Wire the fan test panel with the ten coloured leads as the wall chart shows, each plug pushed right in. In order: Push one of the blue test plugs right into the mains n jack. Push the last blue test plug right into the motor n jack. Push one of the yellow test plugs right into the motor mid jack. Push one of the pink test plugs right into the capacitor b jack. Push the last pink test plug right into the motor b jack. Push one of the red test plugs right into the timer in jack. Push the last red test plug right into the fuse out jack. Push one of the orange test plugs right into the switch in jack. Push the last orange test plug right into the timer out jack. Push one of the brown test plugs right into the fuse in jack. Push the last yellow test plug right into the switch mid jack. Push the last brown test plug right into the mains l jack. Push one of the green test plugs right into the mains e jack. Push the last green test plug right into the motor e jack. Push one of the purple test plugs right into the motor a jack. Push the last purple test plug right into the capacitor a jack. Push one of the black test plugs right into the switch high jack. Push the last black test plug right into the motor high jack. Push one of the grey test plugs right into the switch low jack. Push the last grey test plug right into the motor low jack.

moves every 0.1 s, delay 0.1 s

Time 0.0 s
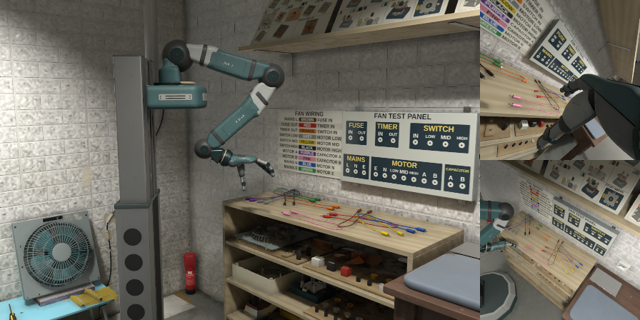C507 R517570652547588506588453502096t515488623i521606624m504606625e529474649

hold
Rm500498500
Ri498500500m500481499
Ri496500500m500456485
Ri495500500m501445462
Rm502459456
Ri498500500m502482469
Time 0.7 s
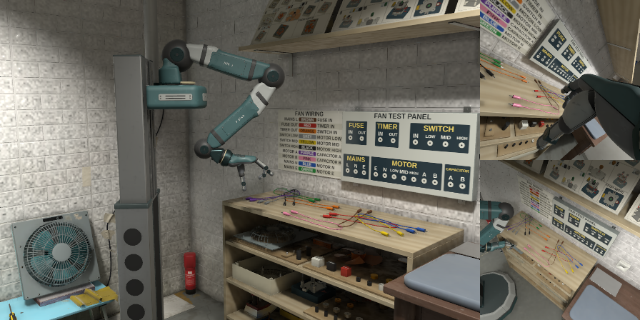C507 R517570652547588506588453502076t515488623i517605624m505553600e529474649

Rm501496487
Rm500499493
Rt500501500i499499500m500500495
R508499502t500511501i499489501
R521497505501499500500t500514501
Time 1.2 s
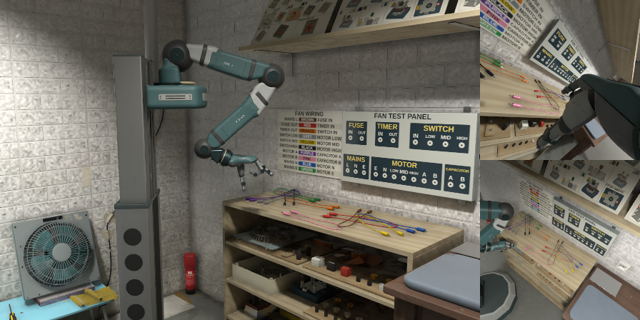C507 R517570652547588506588453502070t515489623i515604624m506544575e529474649

R529495507t500515501i500486501
R531495508501499501500t500513500i500487500
R525492510501498501500t500513500i501487500
R517487512502497501500t500513500i500489500
R520483516503497502500t500512500i500488500
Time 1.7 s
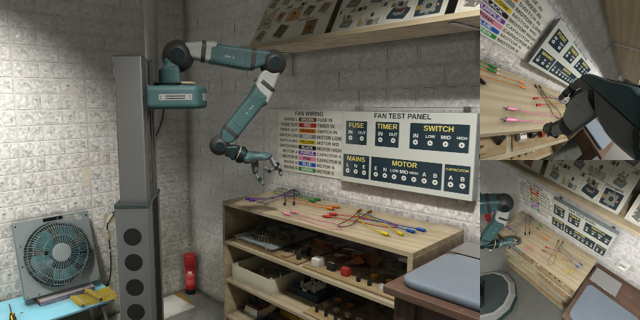C507 R531567657546588510589454503037t515511624i515582625m506544574e531462652

R533480521504497502500t500510500i500488500
R539477526504497502500t500509500i500489500
R537473530505496503500t500508500i500495500
R530469533505496504500t500503500i500497500
R523466536506496504500t500499500
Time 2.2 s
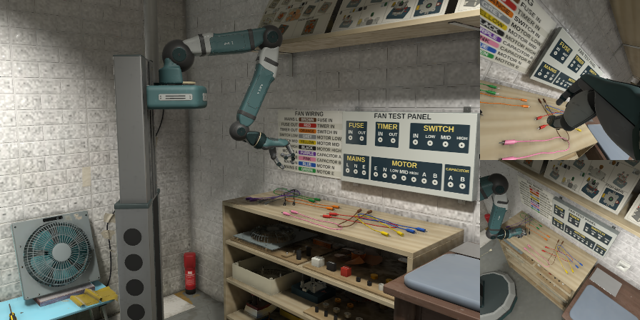C507 R548555670541589519590458505015t515526625i515568625m506544574e528439660

R517464538506496504500t500505498i501491498m500500499
R513463539506495504500t500501500i500499500m500499500
R507463540506495505500t501508498i501494498m500500499
R502462540506496505500t501513497i501490497m500500497
R496461539506496506500t499499501i499503501m500500501
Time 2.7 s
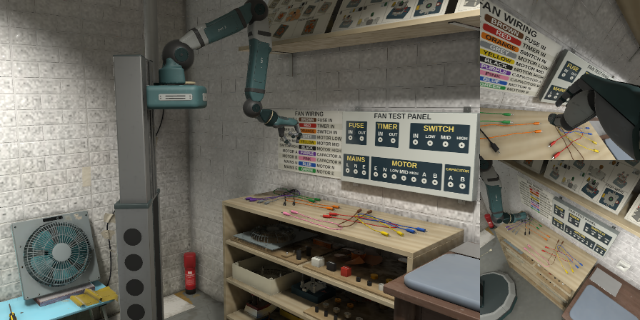C507 R555535691531590532593465509007t516530623i516562624m506543573e516413668

R492462539506496506500t499494502
R487463539506495506500m500500502
R483465539505495506500
R480466538505495507500
R476468537505496508500
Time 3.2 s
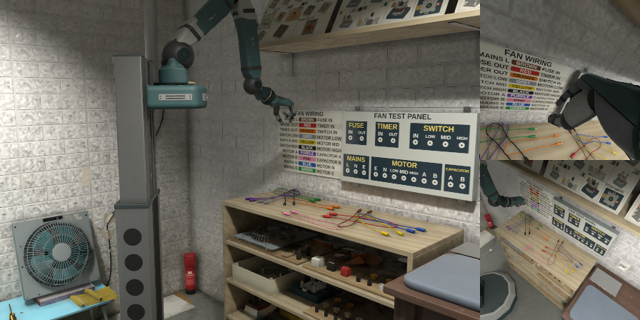C507 R549515712518589543596474513012t515527625i515566626m506543574e497393672

R472471537505495508500
R469474538505495508500
R466480539505495509500
R462486538505495509500
R461492536504495509500
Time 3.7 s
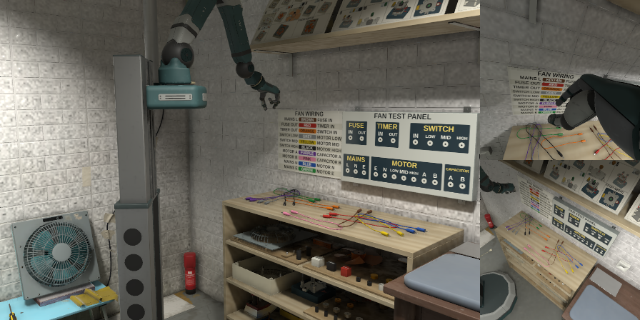C507 R532502732500586552597488520012t515527625i515566626m506543574e479382672

R462497534503495509500
R468499528503496507500
R476500521502497505500
R485500513501498504500
R493500505
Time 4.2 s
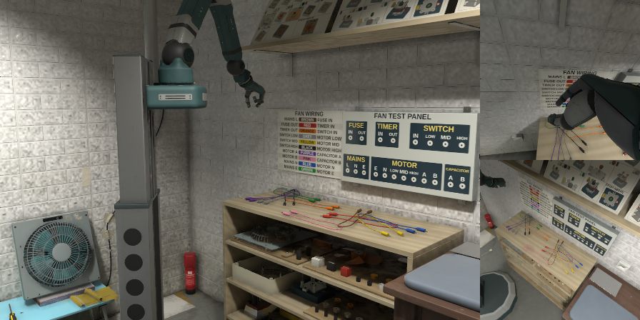C507 R516500747486582555597499526012t515527625i515566626m506543574e472381675

hold
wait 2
R500501500
R500504500e500505500
R500509500e500509500
R500513500e500514499
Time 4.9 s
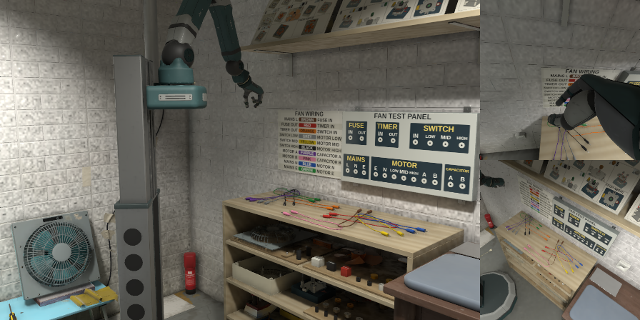C507 R515501748485582555596500527012t515527625i515566626m506543574e471381676

R500517500e500517499
R500521500e500521500
R500524500e502523502
R501526500e503524504
R501523500e502522502
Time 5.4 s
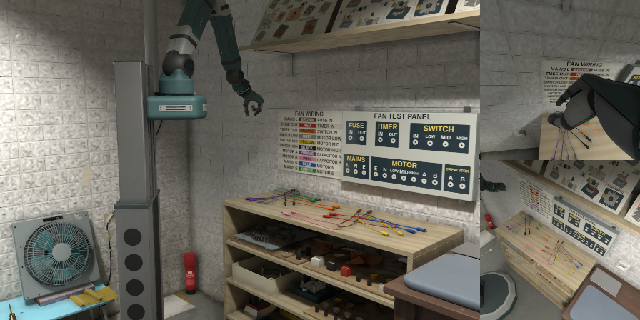C507 R515511748485582555596500527012t515527625i515566626m506543574e472392676

R500520499e500520499
R500519499e499520499
R500520499e500521500
R500521500e501521501
R500521500e500520500
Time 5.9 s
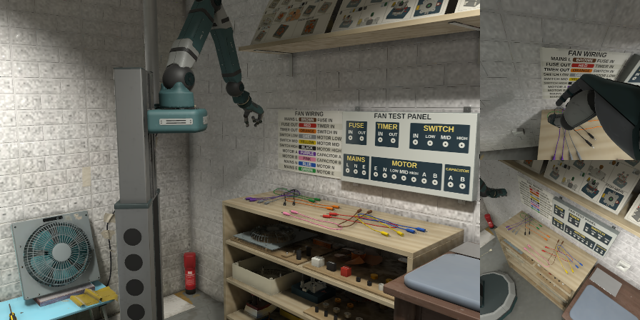C507 R515523747485582555596500526012t515527625i515566626m506543574e472403677

R500521500e500521500
R500520499e499520499
R500520500e500521500
R500520500e500520500
R500519500e500520499
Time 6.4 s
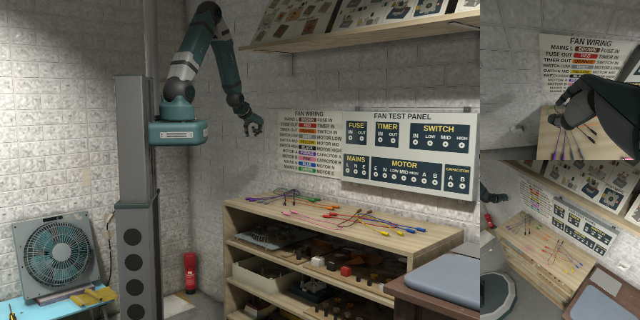C507 R515535748485582555596500527012t515527625i515566626m506543574e472415677

R500520499e500520500
R500520499e500520500
R500520500e500520500
R500519500e499520499
R500519500e499520499
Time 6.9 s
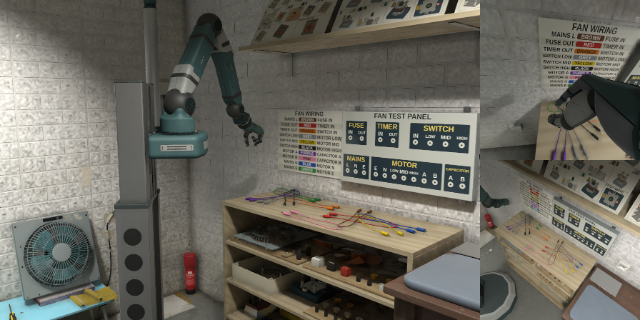C507 R515546747485582555596500527012t515527625i515566626m506543574e472426677

R500521500e500521500
R500522500e501522501
R500521500e500521500
R500520499e500520499
R500520499e500520500
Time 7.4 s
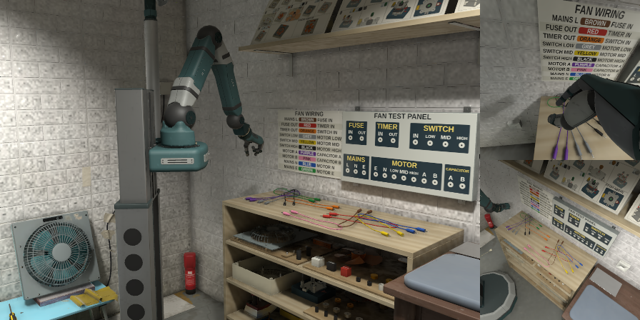C507 R515557748485582555596500527012t515527625i515566626m506543574e472437677

R501520500e500520500
R501518500e499519498
R500515500e497517496
R500511500e497513496
R500506500e498508498
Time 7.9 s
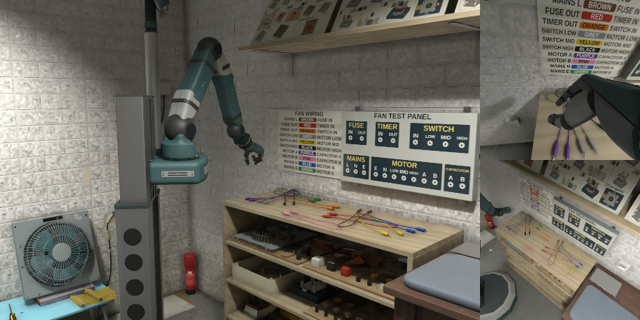C507 R515567748485582555596500526012t515527625i515566626m506543574e472447676

hold
hold
hold
B500500497
B500500488
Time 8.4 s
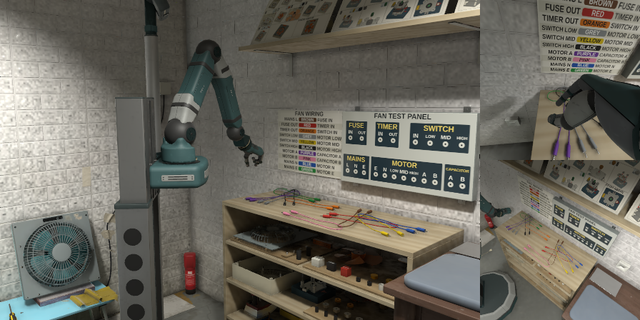C507 R515569748485582555596500526012t515527625i515566626m506543574e471449676

B500500477
R501501499 B500500466
R501501499500500500500 B500500457
R500500499 B500500448
B500500441
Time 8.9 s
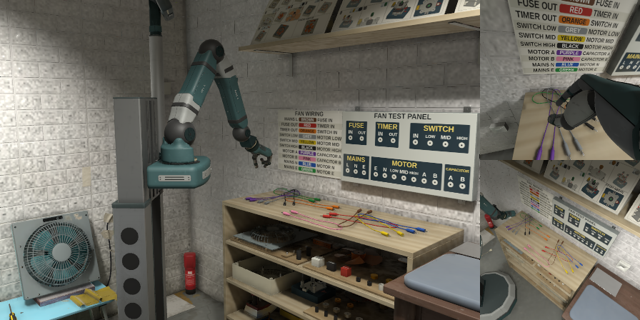C507 R527569737491582557599500515012t515527625i515566626m506543574e474450672

B500500434
B500500428
R501500499 B500500425
B500500422
B500500421
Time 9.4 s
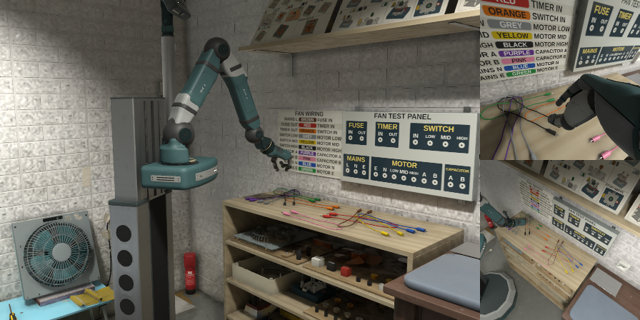C507 R548569709506582557599500489012t515527625i515566626m506543574e480449660

B500500420
B500500423
B500500426
B500500431
B500500437
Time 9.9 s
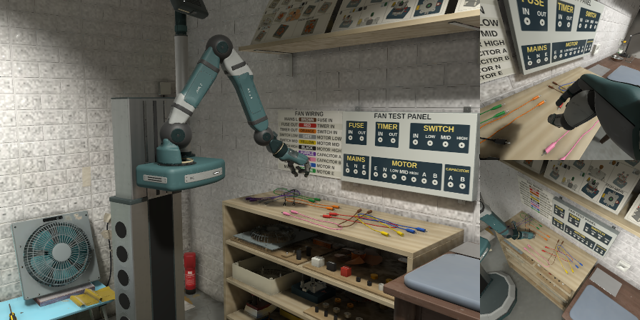C507 R562569672523582553592500461012t515527625i515566626m506543574e483449645

R500500500 B500500444
B500500452
B500500461
R500500500 B500500471
B500500482
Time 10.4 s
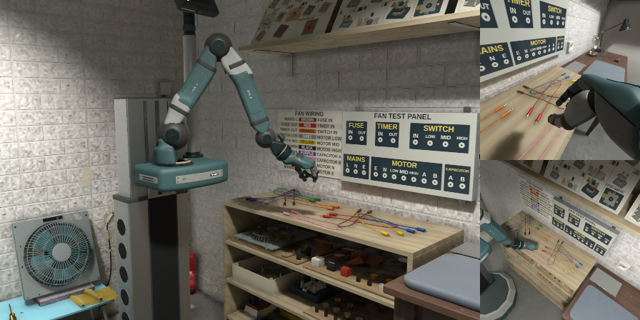C507 R565569648532582548583500444012t515527625i515566626m506543574e482449635

R500500501 B500500492
hold
hold
hold
R506501496497498500500
R513502493493495499500
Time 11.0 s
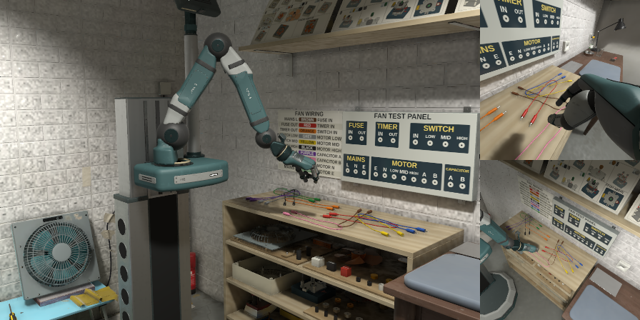C507 R565569645533582547582500442012t515527625i515566626m506543574e482449633

R520503489489493499500
R524503486486491499500
R526504485485490499500
R527504484485490499500
R528504483484490500500
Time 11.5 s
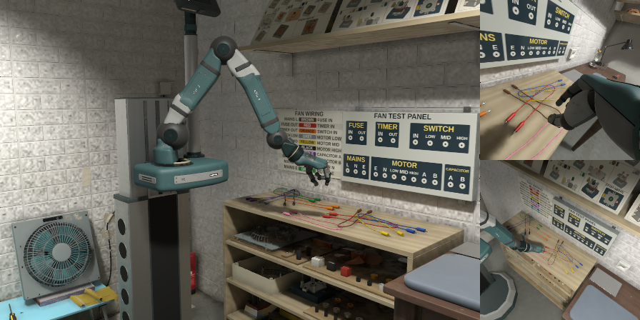C507 R576571639528590533589488456012t515527625i515566626m506543574e488453631

R527504483484489500500
R527504484484489500500
R527504485485489499500
R527504485485489499500
R526504484485489500500
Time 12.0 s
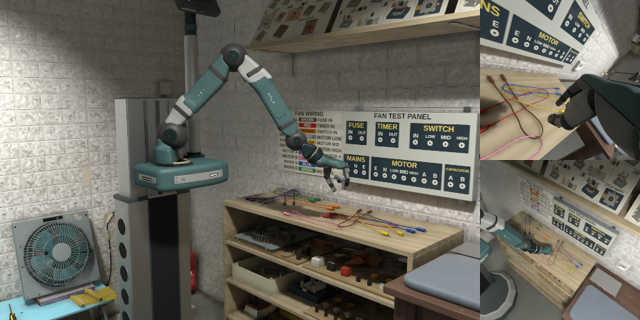C507 R591573630524597511596479480012t515527625i515566626m506543574e497459629

R526505484485489500500
R526505485485489500500
R526505485485489500500
R525505485485489500500
R525504485485489500500
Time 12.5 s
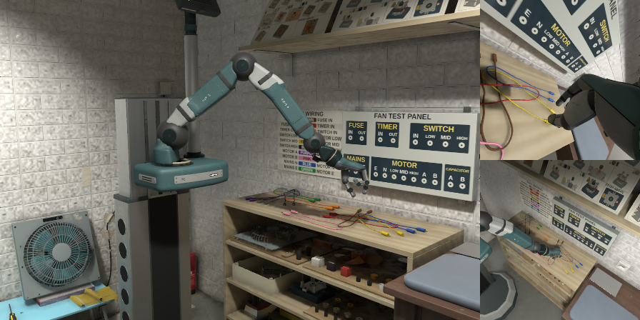C507 R605576621523596487597478507012t515527625i515566626m506543574e505467626

R526504485485489500500
R525505485485489500500
R525506485485489500500
R525506486485489501500
R525505486485489501500
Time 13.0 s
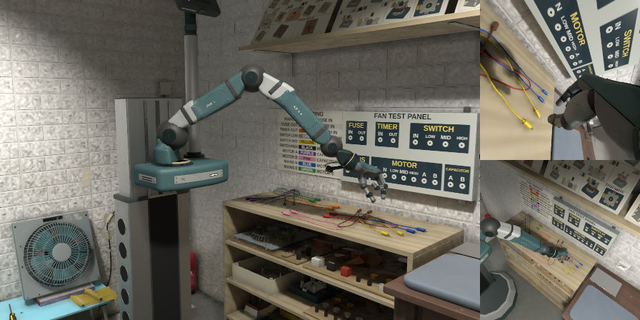C507 R619579612527590465593484532012t515527625i515566626m506543574e512477624

R524505486485489501500
R523505486486490500500
R519504488488492500500
R515503491491493500500
R508502495495496500500
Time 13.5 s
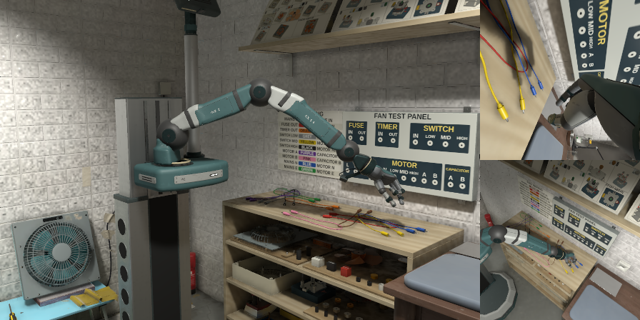C507 R632581604533579449585497552012t515527625i515566626m506543574e518489622

hold
hold
R499499501500500500500
B501500500
R500500501 B507500505
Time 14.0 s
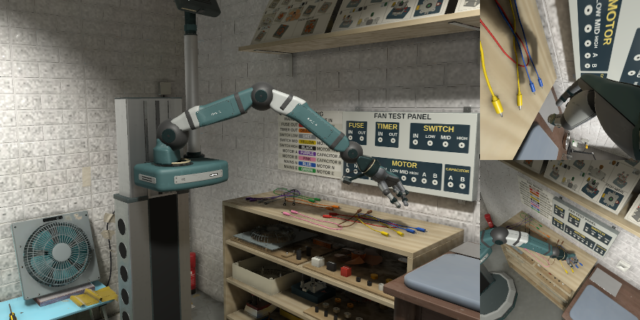C507 R634582602535577446584500555012t515527625i515566626m506543574e519492622

B515500513
B518500516
B511500510
hold
hold
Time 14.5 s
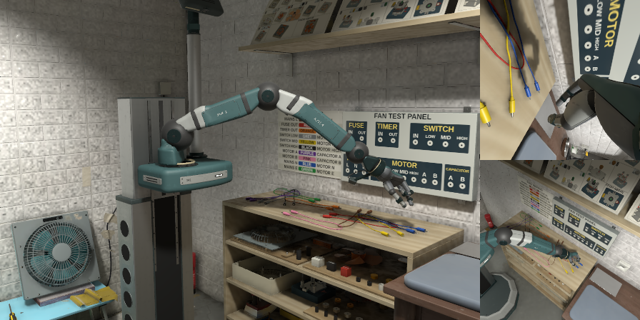C507 R640582605537577448582500558012t515527625i515566626m506543574e524492620

hold
hold
hold
hold
hold
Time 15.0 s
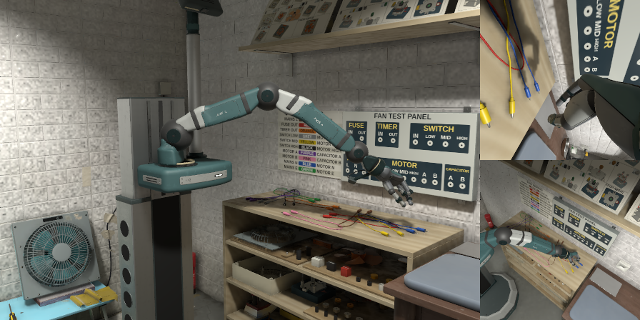C507 R640582605537577448582500558012t515527625i515566626m506543574e524492620

hold
R505505504498498498500
R511511508495495495500
R518518512492492493500
R522523515490491491500
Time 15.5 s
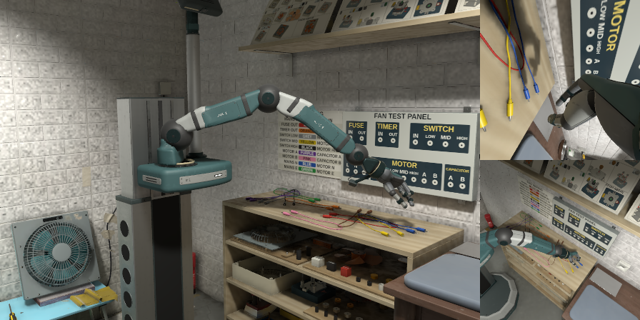C507 R642584607541574446580500560012t515527625i515566626m506543574e525495621

R523528517491491492500
R522530518492493493500
R517526514495495495500
R510519510
R505510506
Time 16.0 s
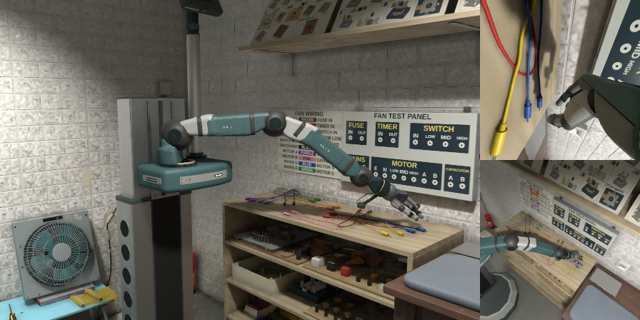C507 R654597614557560443571500571012t515527625i515566626m506543574e530516625

hold
hold
hold
R495489496
R489478491500501500500
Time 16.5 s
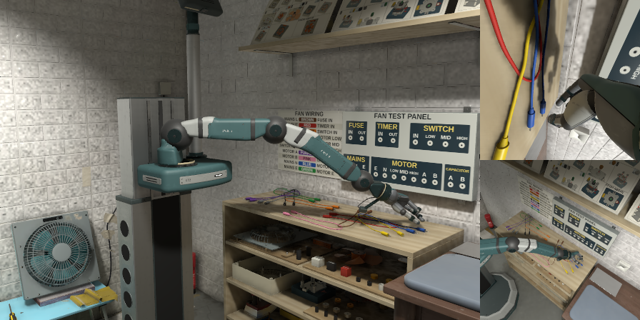C507 R655600616558559443570500571012t515527625i515566626m506543574e531521625

R483469484500502500500
R481467480500503500500
R482470480500503500500
R485476482500503500500
R492486489
